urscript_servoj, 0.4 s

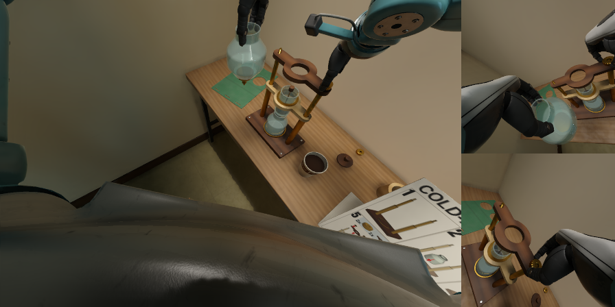R joints 125 35 -111 117 72 -83 102, 499 -156 1081, 0 0 -100, 94 -34 0, 12, tips 16 29 124, 16 67 126, 7 45 62. L joints 117 27 -88 100 78 -77 59, 523 50 1162, 0 0 -100, -96 29 0, 49, tips 15 -12 124, 21 -76 125, 4 -77 125. Torso joints 316. Base. Camera 126 12 1350, 43 9 -90, 20 -98 0
servoj([2.1796, 0.6108, -1.9305, 2.0345, 1.2543, -1.4456, 1.7775]) # right
rq_move(222) # right
set_thumb([0.016, 0.029, 0.124]) # right
set_index([0.016, 0.067, 0.126]) # right
set_middle([0.007, 0.045, 0.062]) # right
servoj([2.0394, 0.4727, -1.5417, 1.7453, 1.3632, -1.3496, 1.0307]) # left
rq_move(125) # left
set_thumb([0.015, -0.012, 0.124]) # left
set_index([0.021, -0.076, 0.125]) # left
set_middle([0.004, -0.077, 0.125]) # left
set_torso([0.316])
set_base([0.000, 0.000, 0.0000])

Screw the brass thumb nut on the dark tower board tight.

servoj([2.1798, 0.6172, -1.9265, 2.0365, 1.2574, -1.4382, 1.7695]) # right
rq_move(225) # right
set_thumb([0.015, 0.028, 0.124]) # right
set_index([0.015, 0.068, 0.126]) # right
servoj([2.0408, 0.4730, -1.5407, 1.7454, 1.3646, -1.3509, 1.0302]) # left
rq_move(165) # left
set_thumb([0.016, -0.032, 0.121]) # left
set_index([0.020, -0.064, 0.123]) # left
set_middle([0.004, -0.069, 0.123]) # left
set_base([0.000, 0.000, 0.0001])
